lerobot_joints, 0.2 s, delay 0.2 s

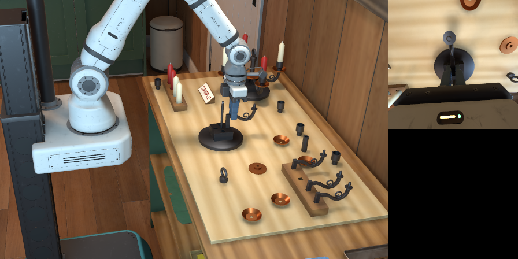R joints 6 25 118 0 36 -6, 512 -48 105, 0 0 -100, 0 -100 0, 10. Torso joints 489. Base. Camera -6 -1535 998, 22 83 -52, 97 -24 3
{"j1.pos": 6.1, "j2.pos": 25.4, "j3.pos": 118.3, "j4.pos": 0.1, "j5.pos": 36.4, "j6.pos": -6.2, "grip.pos": 9, "t1.pos": 488.7, "forward.pos": 0.0, "left.pos": 0.0, "turn_left.pos": 0.0}

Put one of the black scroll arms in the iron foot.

{"j1.pos": 6.1, "j2.pos": 26.5, "j3.pos": 118.6, "j4.pos": 0.1, "j5.pos": 34.9, "j6.pos": -6.2, "grip.pos": 0, "t1.pos": 488.7, "forward.pos": 0.0, "left.pos": 0.0, "turn_left.pos": 0.0}
